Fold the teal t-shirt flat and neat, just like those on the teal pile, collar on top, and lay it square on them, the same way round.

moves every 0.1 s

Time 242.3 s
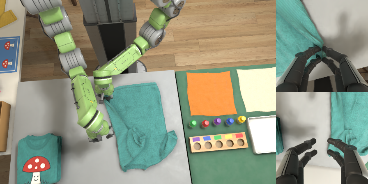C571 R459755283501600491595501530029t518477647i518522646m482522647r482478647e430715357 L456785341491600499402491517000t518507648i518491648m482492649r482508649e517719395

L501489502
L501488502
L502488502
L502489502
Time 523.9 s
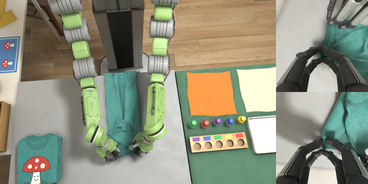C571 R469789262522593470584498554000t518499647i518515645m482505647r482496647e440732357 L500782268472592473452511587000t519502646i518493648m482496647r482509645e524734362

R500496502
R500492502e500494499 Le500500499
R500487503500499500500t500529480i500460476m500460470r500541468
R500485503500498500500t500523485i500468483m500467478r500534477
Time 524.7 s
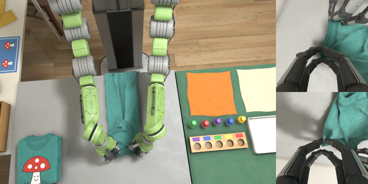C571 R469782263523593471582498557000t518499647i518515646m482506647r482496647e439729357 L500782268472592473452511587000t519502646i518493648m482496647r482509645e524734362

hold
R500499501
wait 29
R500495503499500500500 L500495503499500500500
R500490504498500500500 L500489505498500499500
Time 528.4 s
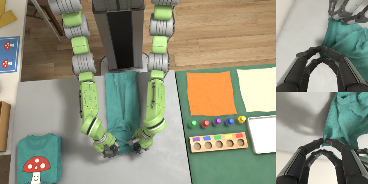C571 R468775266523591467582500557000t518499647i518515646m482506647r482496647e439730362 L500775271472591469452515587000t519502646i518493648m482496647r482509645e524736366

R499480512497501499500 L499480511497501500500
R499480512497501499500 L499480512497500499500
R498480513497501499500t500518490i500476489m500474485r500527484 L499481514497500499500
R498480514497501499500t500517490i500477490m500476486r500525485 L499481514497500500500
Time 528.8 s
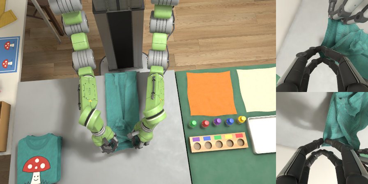C571 R468765271523589462583502556000t518499647i518515646m482506647r482496647e438731368 L500766277473589464453520586000t519502646i518493648m482496647r482509646e524737371

R498481515497502499500t500518490i500476489m500474485r500527484 L499481515496500500500
R499482516498502500500t500516491i500478491m500476487r500524486 L498482515496501499500
R499483516498502500500 L498483516496503498500
R499483516497503500500 L498483517496504498500
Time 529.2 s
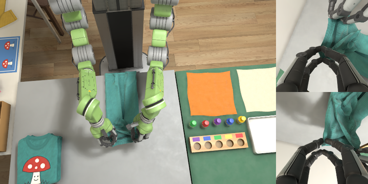C571 R467759276523588458584504554000t518499647i518515646m482506647r482496647e437732374 L499759282473588460454525585000t519502646i518493648m482496647r482509646e523738377

R498483517497503500500 L498484518496504498500
R498484517497503500500 L498485518496505498500
R499487514498502500500 L498487515496504498500
R499491510499502500500 L499491511497503498500
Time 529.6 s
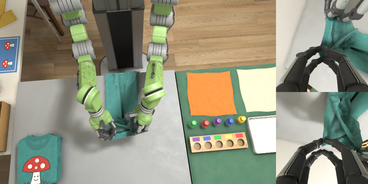C571 R466752283521586453587506550000t518499647i518515646m482506647r482496647e436733380 L499752289473586456460532586000t519502646i518493648m482496647r482509646e523739382

R499496505
R500499502 L500499502
hold
R500499501
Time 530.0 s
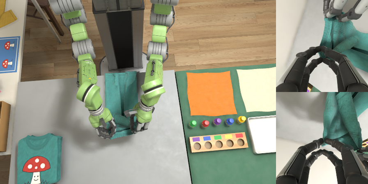C571 R466750285521585452587506548000t518499647i518515646m482506647r482496647e436733381 L498751291474585455462534586000t519502646i518493648m482497647r482509646e523740383

hold
hold
hold
hold
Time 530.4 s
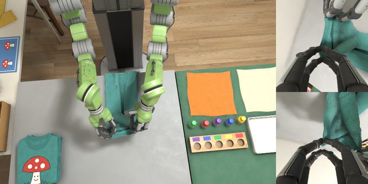C571 R466750285521585452587506548000t518499647i518515646m482506647r482496647e436733381 L498751291474585455462534586000t519502646i518493648m482497647r482509646e523740383

hold
hold
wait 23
B498500500
B490500500
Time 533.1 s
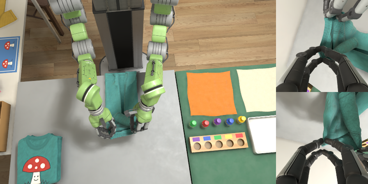C571 R466751285521585452587506548000t518499647i518515646m482506647r482496647e436733381 L498751291474585455462534586000t519502646i518493648m482497647r482509646e523740383

B478500500
B464500500
B453500500
L499496506 B444500501
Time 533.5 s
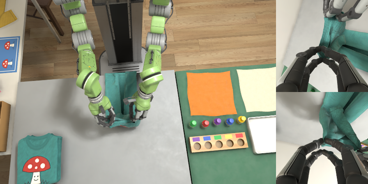C571 R465750301521585452587506548000t518499647i518515646m482506647r482496647e434733395 L497751307474585455462534586000t519502646i518493648m482497647r482509646e522740397

B438500501
B436500500
B436500500
B439500500
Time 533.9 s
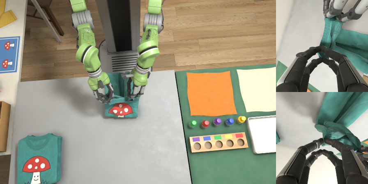C571 R462750329521585452587506549000t518499647i518515646m482506647r482496647e432733421 L494751335474585455462534586000t519502646i518493648m482497647r482509646e519740423

B446500501
B455500501
B466500500
B479500500
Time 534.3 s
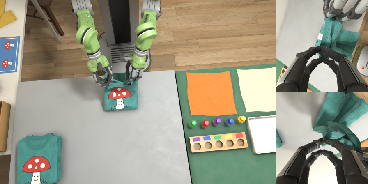C571 R460750346521585452587506549000t518499647i518515646m482506647r482496647e430733441 L493750352474585454462534586000t519502646i518493648m482497647r482509646e517739443

hold
hold
B500500500
hold
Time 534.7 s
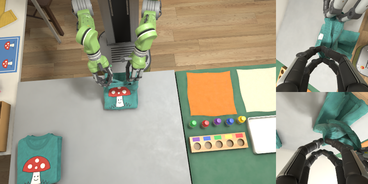C571 R460751346521586453587506549000t518499647i518515646m482506647r482496647e430733443 L493751352474585455462534586000t519502646i518493648m482497647r482509646e517740445

hold
hold
hold
hold
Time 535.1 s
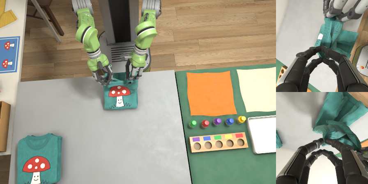C571 R460750348521585452587506549000t518499647i518515646m482506647r482496647e430733443 L492751354474585455462534586000t519502646i518493648m482497647r482509646e517740446

hold
hold
hold
hold
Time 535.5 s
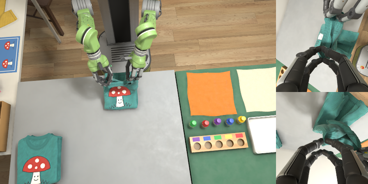C571 R460750347521585452587506549000t518499647i518515646m482506647r482496647e430733443 L493751353474585455462534586000t519502646i518493648m482497647r482509646e517740446

hold
hold
hold
hold
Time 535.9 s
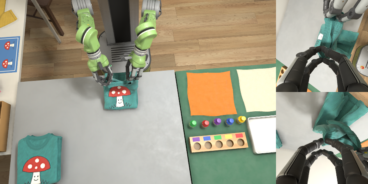C571 R460750347521585452587506549000t518499647i518515646m482506647r482496647e430733443 L492751353474585455462534586000t519502646i518493648m482497647r482509646e517740446

hold
hold
hold
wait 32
R500501503499498501500 L500501503
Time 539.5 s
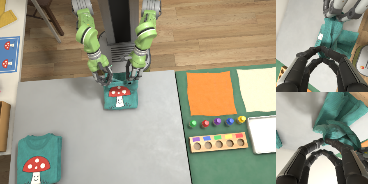C571 R460750347521585452587506549000t518499647i518515646m482506647r482496647e430733443 L492751353474585455462534586000t519502646i518493648m482497647r482509646e517740446

R500502505498495503500 L500502504499501500500
R500504507497492505500 L499504507498501499500
R501505508496490506500 L499505508498501499500
R501506508495489507500 L499506509498501499500
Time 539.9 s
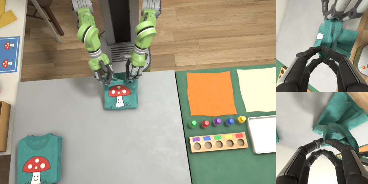C571 R461752349521585451581513557000t518499647i518515646m482506647r482496647e429734446 L492753355474585454463536586000t519502646i518493648m482497647r482509646e517741449

R500506508495488507500 L500506508498502499500
R500506509496488506500 L499506508498502499500
R500506508496489506500 L499506508
R500507508496489507500 L499506508498501499500
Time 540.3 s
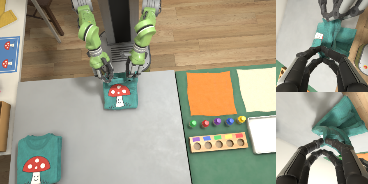C571 R461755353521583449566526570000t518499647i518515646m482506647r482496647e428736451 L492756359474584452466539586000t519502646i518493648m482497647r482509646e518744453

R500507508495489507500 L500507508498502499500
R500507508495489507500 L500506507498502499500
R500507508495489507500 L500506507497502499500
R500507508495489507500 L499507507497502498500
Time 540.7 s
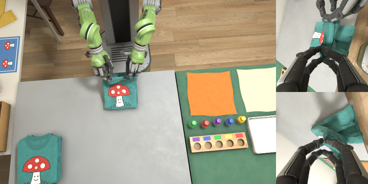C571 R461759356521582446551538577000t518499647i518515646m482506647r482496647e427738456 L492759362474582450469542585000t519502646i518493648m482497647r482509646e518746458

R500508508496489507500 L499507507498502498500
R500507507496489507500 L500506507498502499500
R500508507495489507500 L500507507497502499500
R500508508495489507500 L500507507497501499500
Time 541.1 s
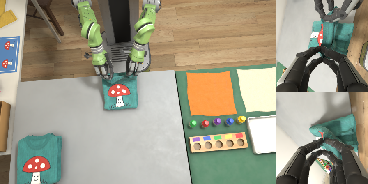C571 R461762358521580444533548581000t518499647i518515646m482506647r482496647e425739461 L492762364474581447472546584000t519502646i518493648m482497647r482509646e519748463

R500508508495489507500 L499507507498501499500
R500507507495490507500 L499507507498502499500
R499508507495490507500 L499507507497502498500
R499509508495489508500 L499508507497502498500
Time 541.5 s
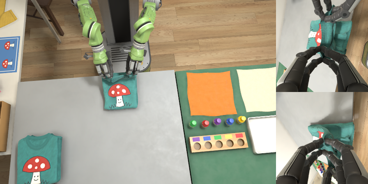C571 R461765361521579442518555582000t518499647i518515646m482506647r482496647e424740466 L491765366475580446475549584000t519502646i518493648m482497647r482509646e520749468

R499510508495489508500 L500508507497502498500
R500509507495490508500 L500509508497502499500
R499510508495490508500 L500509508497502499500
R499510508495490507500 L500509507498502498500
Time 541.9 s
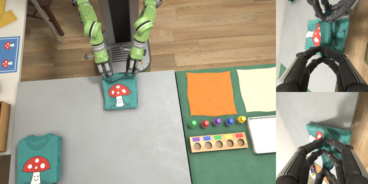C571 R460769364521577440498562579000t518499647i518515646m482506647r482496647e422741471 L491769369474578443478553582000t519502646i518493648m482497647r482509646e521751474

R499511508495490507500 L500509507498502498500
R499511507495490508500 L499509507497502498500
R499510507495490508500 L499509507497502498500
R499509507496492506500 L499508506498502499500
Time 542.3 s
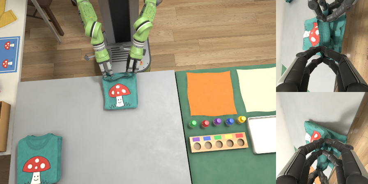C571 R460775367522575438477566572000t518499647i518515646m482506647r482496647e420742476 L491773372475577441483556581000t519502646i518493648m482497647r482509646e522752479

R499506505497494504500 L500506505
L500503503499500500500
R499501501500499501500
R500500501
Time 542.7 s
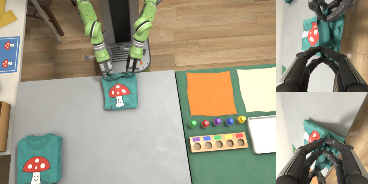C571 R460776368522575437473566570000t518499647i518515646m482506647r482496647e419742478 L491774372475576440483557580000t519502646i518493648m482497647r482509646e522752481

hold
hold
hold
hold
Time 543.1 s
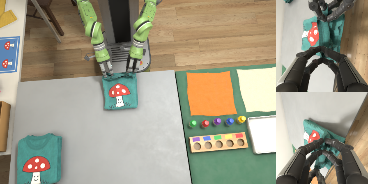C571 R460776368522575437472566570000t518499647i518515646m482506647r482496647e419742478 L491774372475576440483557580000t519502646i518493648m482499646r482507645e522752481

Lm500541465r500461471
hold
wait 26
R500501503499499500500 L500500503499501499500
R500502506499499501500 L500502506
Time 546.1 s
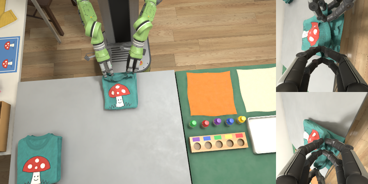C571 R460776368522575437472566569000t518499647i518515646m482506647r482496647e419742478 L491775373475576440484558580000t519502646i518493648m482498647r482507645e522752482

R499504509498498502500 L500505510498501499500
R500505510497498502500 L501506511497501499500
R501507511497498501500 L501507511496501499500
R500508511497498501500 L500507511496501499500
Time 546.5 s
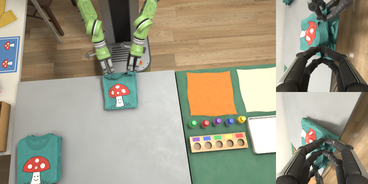C571 R460779372522573435468568566000t518499647i518514646m482506647r482496647e417742483 L491778377475574437486562578000t519502646i518493648m482498647r482507645e524752488

R500508510497498502500 L500508511497501499500
R500509509497498502500 L500508509497502499500
R500510508497498501500 L500510508497501499500
R500510507498498501500 L500510507497501499500
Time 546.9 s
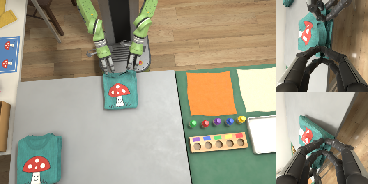C571 R460782375522571433465570562000t518499647i518514646m482506647r482496647e414742487 L491781380475572435488565575000t519502646i518493648m482498647r482507645e526751494

R500509506498498501500 L500509506
R499507504 L500506504
R499504502499500500500 L500503502499500499500
hold
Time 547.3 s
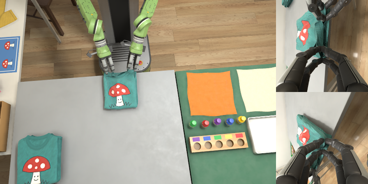C571 R460786377523570432464571560000t518499647i518514646m482506647r482496647e413742489 L491784382476571434490566574000t519502646i518493648m482498647r482507645e527751497

L499500500500500500500
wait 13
R500499501t500514492i500480492m500479488r500521488 L500500501t499473481i500542468m500538469r500464475
Rt500503496i500488496m500491494r500509494 Lt499488491i500524485m500520486r500480489
R500499502t500490499i500498500m500505498r500494498 L500500501500500501500t500506498i500500496m500495497r500501499
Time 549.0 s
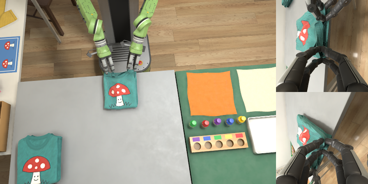C571 R460785377523570432464571560000t518497647i518514646m482506647r482495647e413742489 L491784382476571434490566574000t518503646i518494648m482498647r482507645e527751497

R500500502500500501500t500487500i500502501m500510500r500489499 Lt500513500i500490499m500486500r500509502
Rt500487500i500505501 L500500502
Rt500493500i500504501
R500499501t500498500
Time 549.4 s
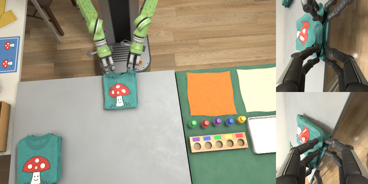C571 R460786377522570432463571560016t518483646i518516646m482515647r482485646e412742489 L491784383475571434489566574014t518516646i518485646m482485647r482515646e527751498

Rt500501500m500501500 Lm500499500
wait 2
R500500502 L500499502
R499500505500500499500 L500499504
R498500508 L500500506
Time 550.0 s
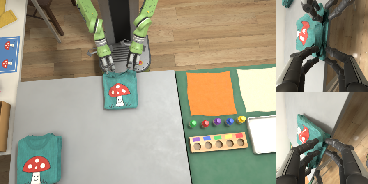C571 R460785378522570432463571560016t518484646i518516646m482516647r482484646e412742490 L491784383475571434489566574016t518516646i518484647m482484647r482516647e527751498

R498500510501501499500 L500500508
R498500511501501499500 L500500509
R498499511500501498500 L500499509
R498499511501502498500 L500499509
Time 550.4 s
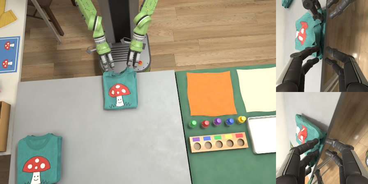C571 R459785383523570432466571561016t518484646i518516646m482516647r482484646e410740494 L491784387475571434489566574016t518516646i518484647m482484647r482516647e528750501

R499499510502503498500 L499498508501500500500
R499498509503503498500e496501504 L499497508
R498496509503503498500e496503505 L499496508502500500500e502501503
R498494509503503497500e497501504 L500496508e503497503
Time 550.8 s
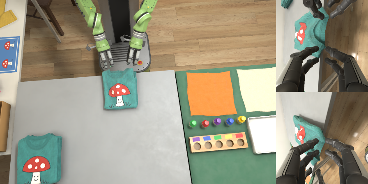C571 R458785386522571434470570565016t518484646i518516646m482516647r482484646e408740496 L491783390475571434489565575016t518516646i518484647m482484647r482516647e530750503

R499493509503503497500e497499504 L499494508501500500500e503496503
R499494507503502498500e498501502 L499495507501500500500e502497503
R499496505502502499500e499502501 L499496505501500500500e502499501
R500498502e499501500
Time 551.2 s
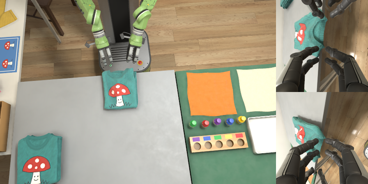C571 R458782390522573436475568569016t518484646i518516646m482516647r482484646e406740497 L490781393475573436489564576016t518516646i518484647m482484647r482516647e531748505

R500499501e500500500
Re501500500
hold
hold
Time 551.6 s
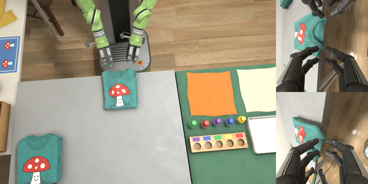C571 R457782390522573436476568569016t518484646i518516646m482516647r482484646e406740498 L490781393475573436489563577016t518516646i518484647m482484647r482516647e531749505

R501496497503501499500t500499500i500501500m500502500r500498500 L502496498502500500500t500502500i500498500m500498500r500502500
R503491494506503498500 L503492495505500500500t500507500i500493500m500492500r500508500
R504487489510505498500m500501500r500499500 L504488490507500500500t500513500i500487500m500487500r500513500
R505484485513506497500 L506485486509501500500t500516500i500483500m500483500r500517500
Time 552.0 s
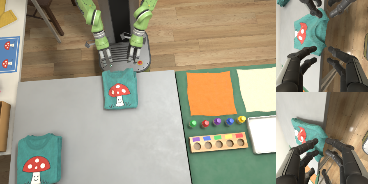C571 R459778387521579443481561577017t518483646i518517646m482517647r482483646e410742492 L492777390475577442489558581035t518526646i518475647m482475647r482525647e528749500

R506484482514507496500 L507486484510501499500t500517500i500482500m500482500r500518500
R507488481514507497500 L507489482510501499500t500517500i500482500m500481500r500518500
R507492479514505499500 L507492480511501500500t500517500i500482500m500481500r500519500
R507494477513503501500 L507494478512500501500t500518500i500481500m500481500r500519500
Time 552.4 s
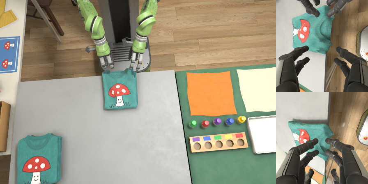C571 R461774380520588456490546588017t518483646i518517646m482517647r482483646e420742475 L494773384475585453491546588073t518545647i518456647m482455647r482544647e522750483

R508496475512502502500 L508496475512500501500t500518500i500481500m500482500r500519500
R509497473512501502500 L508497472512500501500t500513500i500483499m500483499r500517499e495493449
R509497471512500502500 L508497470512500501500t500510500e497491447
R508497470512500503500 L508498469512500501500t500506500
